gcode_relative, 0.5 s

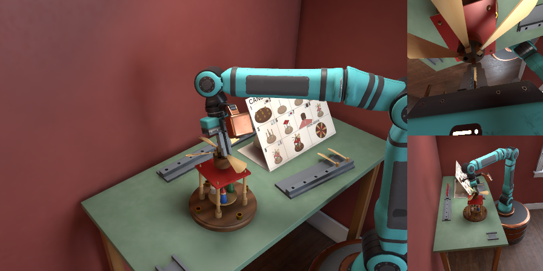R 495 343 257, -35 6 -94, -20 -98 1, 8. Camera -178 1022 961, 63 -55 -56, -68 -74 -4

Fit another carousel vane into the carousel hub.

G91 G1 X0.0 Y0.0 Z-0.5 A0.0 B0.0 C0.0 S22.8
